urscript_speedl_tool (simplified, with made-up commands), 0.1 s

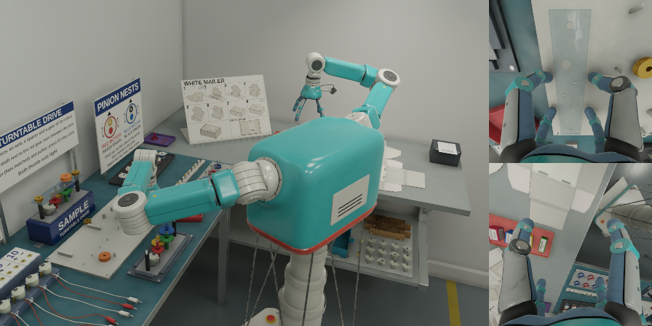R 292 681 1755, -2 100 0, -71 -1 -70, 126, tips 0 -73 123, 72 0 123, 0 72 123, -72 0 123. L -289 912 1332, 0 100 0, -89 0 -45, 72, tips 0 42 123, 42 0 123, 0 -43 123, -43 0 123. Base. Camera 925, 2 46 89, 100 -5 0

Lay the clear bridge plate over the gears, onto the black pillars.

right: speedl(in_tool([0.000, 0.000, 0.000, 0.00, 0.00, 0.00]), a=5)
right: rq_move(0)
right: set_thumb([0.000, 0.000, 0.000])
right: set_index([0.000, 0.000, 0.000])
right: set_middle([0.000, 0.000, 0.000])
right: set_ring([0.000, 0.000, 0.000])
left: speedl(in_tool([0.000, 0.000, 0.000, 0.00, 0.00, 0.00]), a=5)
left: rq_move(119)
left: set_thumb([0.000, -0.046, 0.001])
left: set_index([-0.041, 0.000, -0.001])
left: set_middle([0.000, 0.043, 0.000])
left: set_ring([0.042, 0.000, 0.001])
set_base([0.000, 0.000, 0.00])
